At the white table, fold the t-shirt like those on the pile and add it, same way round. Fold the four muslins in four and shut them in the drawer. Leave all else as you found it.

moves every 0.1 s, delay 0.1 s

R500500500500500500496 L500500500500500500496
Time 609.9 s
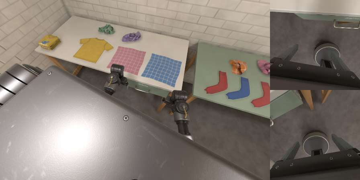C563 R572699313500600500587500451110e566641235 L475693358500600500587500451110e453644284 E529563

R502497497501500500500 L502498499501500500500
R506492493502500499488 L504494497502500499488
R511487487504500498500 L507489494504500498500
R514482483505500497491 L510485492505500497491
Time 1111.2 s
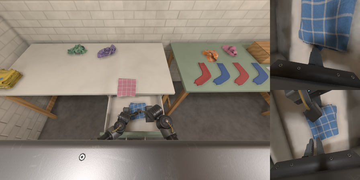C557 R525701319481596523494476597010e567646236 L488721334505584554500554416000e441646250 E500557

L500503500
L500503500
L500503500
L500503500
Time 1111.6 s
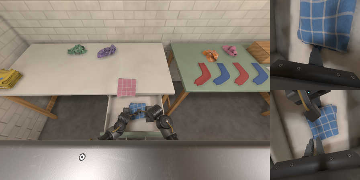C557 R525701319481596523494476597010e567646236 L488722335505584554500554416000e442645250 E500557

L500500500
hold
hold
hold
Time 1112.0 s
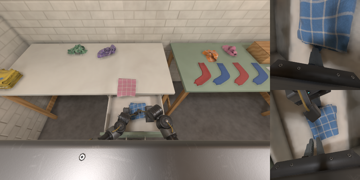C557 R525701319481596523494476597010e567646236 L488722335505584554500554416000e442645250 E500557

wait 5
L500501500
hold
hold
hold
L500501499
L500501497499500500500
L500502496498500500500
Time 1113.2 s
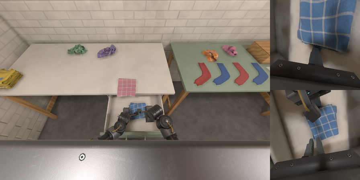C557 R525701319481596523494476597010e567646236 L489722334505584554500554416000e442645250 E500557

L500502495497500500500
L500503493497500500500
L501503493497500500500
L501504492496500500500
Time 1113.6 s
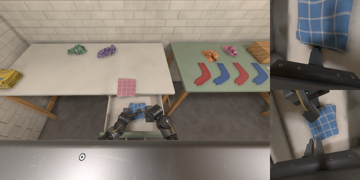C557 R525701319481596523494476597010e567646236 L489722332505586551500551414000e441646249 E500557

L501504491496501500500
L500505491496501500500
L500505491495500500500
L500505490495500501500
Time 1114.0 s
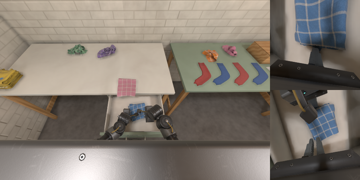C557 R525701319481596523494476597010e567646236 L489722330506588547500547412000e441646248 E500557

L500506490495500501500
L500506490495500500500
L500506490495500500500
L500505490495500501500
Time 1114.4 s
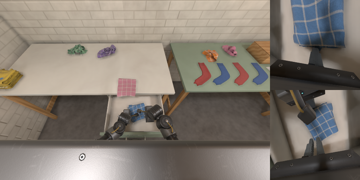C557 R525701319481596523494476597010e567646236 L490722327506590543501543410000e441646248 E500557

L500505491495500501500
L500505492
L500505493497501500500
hold
